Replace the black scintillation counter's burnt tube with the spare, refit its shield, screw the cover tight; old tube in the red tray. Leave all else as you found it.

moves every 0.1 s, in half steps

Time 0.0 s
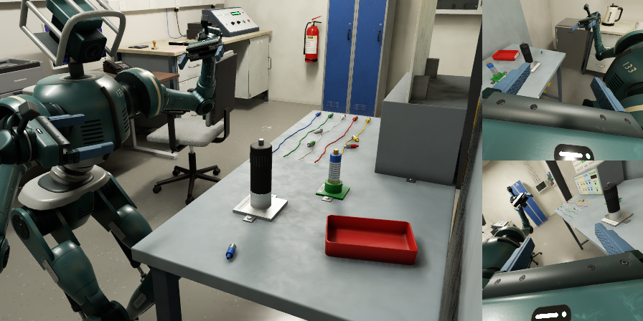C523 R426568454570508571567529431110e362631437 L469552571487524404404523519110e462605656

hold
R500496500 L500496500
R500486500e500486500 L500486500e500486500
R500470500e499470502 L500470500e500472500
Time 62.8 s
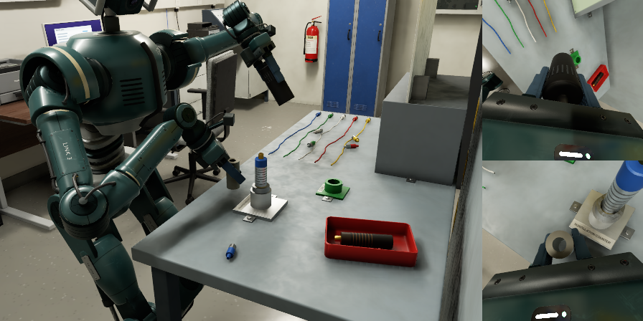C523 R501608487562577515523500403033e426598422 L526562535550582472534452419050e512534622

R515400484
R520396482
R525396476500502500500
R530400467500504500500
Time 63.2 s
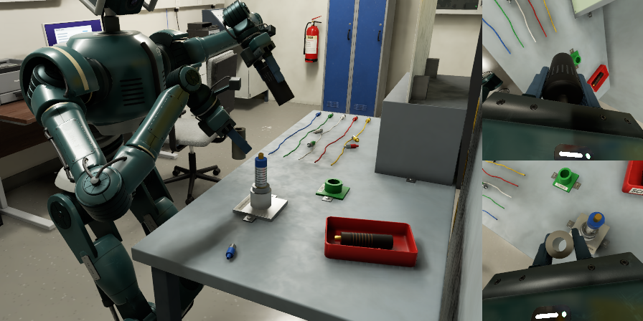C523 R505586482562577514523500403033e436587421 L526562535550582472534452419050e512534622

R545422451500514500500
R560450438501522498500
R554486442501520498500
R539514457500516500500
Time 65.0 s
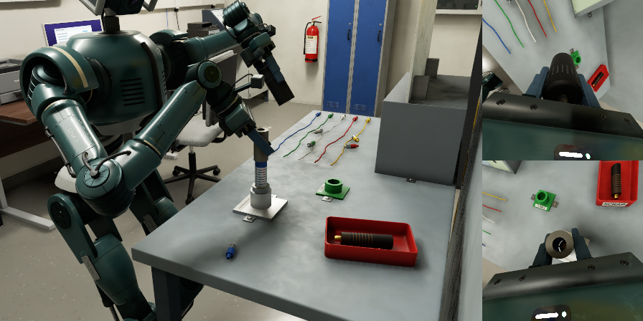C523 R517585469564577505508500400033e438583420 L526562535550582472534452419050e512534622

hold
hold
R498512499
R498526499
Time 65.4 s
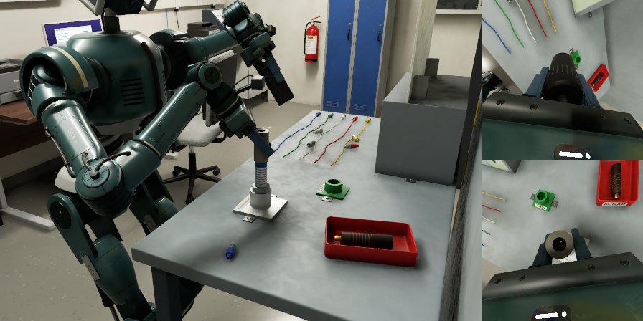C523 R517586469564577505508500400033e438584420 L526562535550582472534452419050e512534622

R500542500
R500552500
R500554500
R500546500
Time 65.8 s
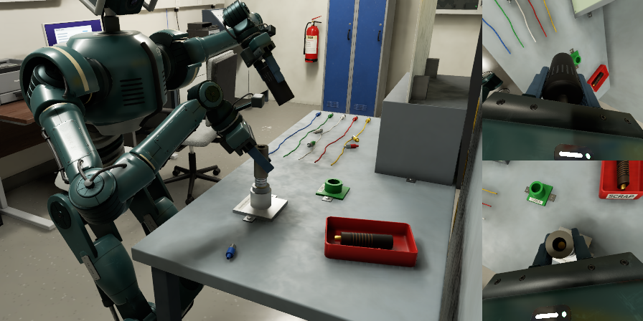C523 R517597469564577505508500400033e433589420 L526562535550582472534452419050e512534622

R500530500
R498518499500502500500
hold
hold
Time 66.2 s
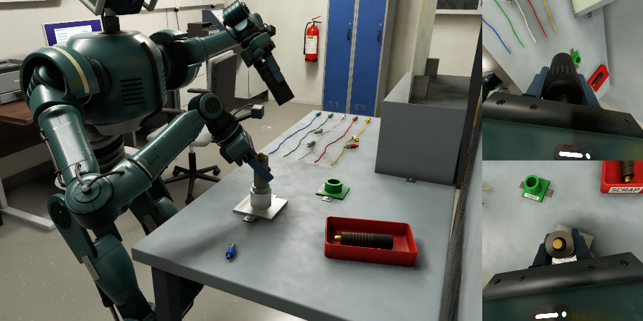C523 R517601469564577504507500400033e431591420 L526562535550582472534452419050e512534622

hold
R502500501500500500523
hold
hold
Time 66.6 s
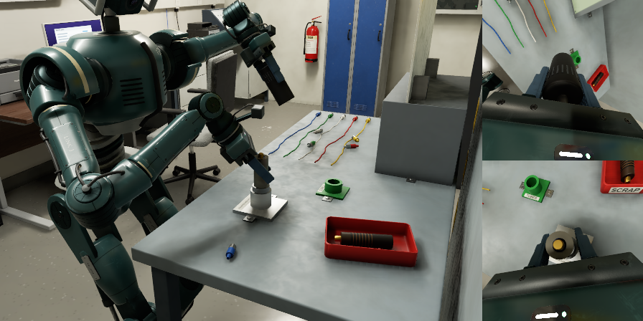C523 R517601469564577504507500400047e432591420 L526562535550582472534452419050e512534622

hold
hold
hold
R497498501 L499498497
R492490499 L498500488501498503500
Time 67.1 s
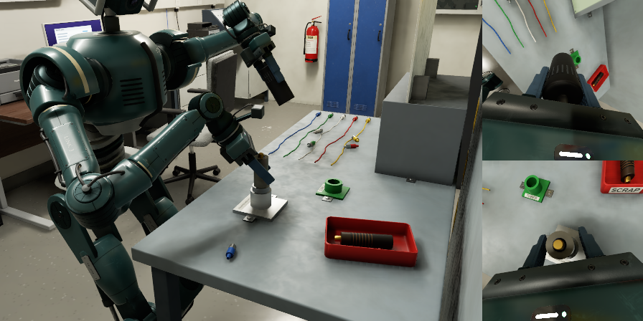C523 R517601469564577504507500400056e432591420 L526562535550582472534452419050e512534622

R482480497 L496500473501494507500
R465462495 L489502446503488514500
R452444490 L483504424505484519500
R442436472500506500500 L482504406507480525500e538458379
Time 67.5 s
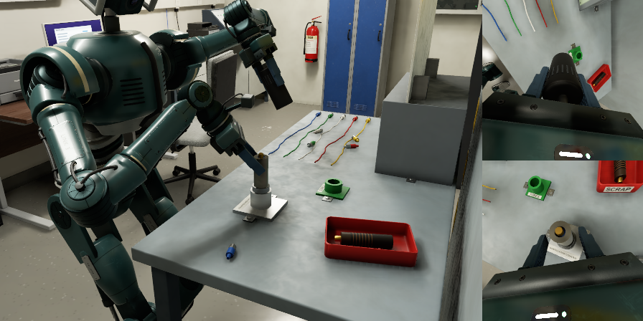C523 R511593468564577504507500400056e430588417 L524562525544587478545457421050e518529608

R437440453500514500503 L480502399507478526500
R439452432500522500500 L477502396505478526500
R443462417500528500503 L478504394505478526500
R446470409499530502500 L478502394507478526500
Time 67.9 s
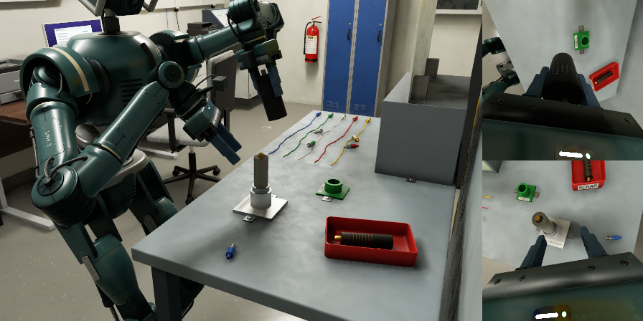C523 R498583455565576495492500400062e421582410 L520563503528595489564472429050e522523581

R448472408499530502500 L478502394507478526500
R448472408499530502500 L478502394505478526500
R448472408500530500504 L479504397505478526500
R450474415498528499500 L480514404506480524500
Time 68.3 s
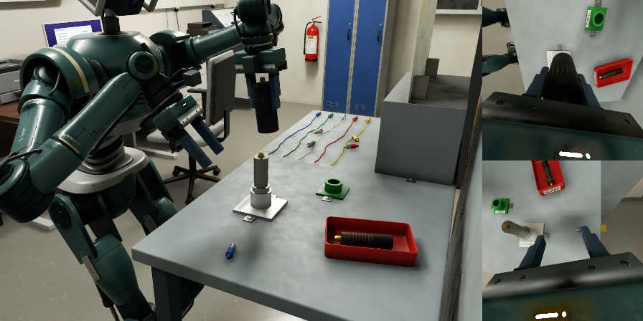C523 R486576436562577481470500404066e406576404 L515564480510599497579490439050e519523555

R456476426497524501500 L483528418504482521500
R470482447499518502500 L490550451501488513500
R483490467500510500500 L499570482
R493494486500506500500 L502580501
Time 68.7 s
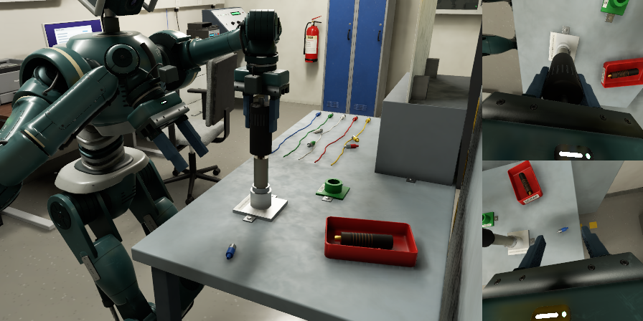C523 R479573424558576473458500409066e396572402 L512574469500600500584500446050e516529543

L501576503
R500500500500500500500 L500562500
L502546501
L502534501
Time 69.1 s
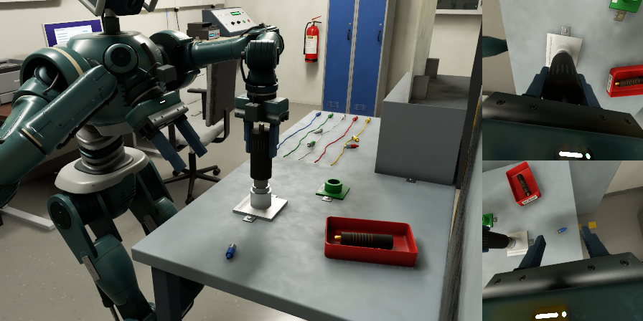C523 R479572423558577472457500410066e395572402 L512588469500600500584500446050e518536544

L499526502
hold
L500502500
hold
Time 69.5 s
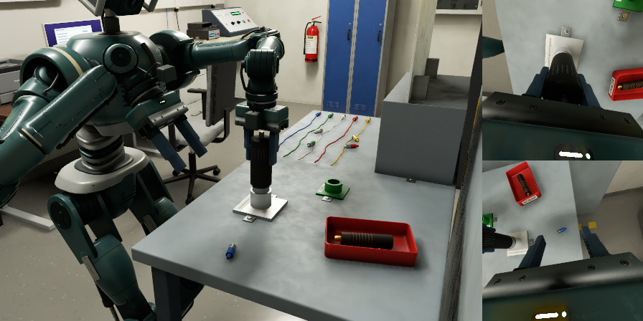C523 R479572423558577472457500410066e395572402 L512592469500600500584500446050e519538544

hold
L499502502
L499504502500502500500
L500506500500508500500
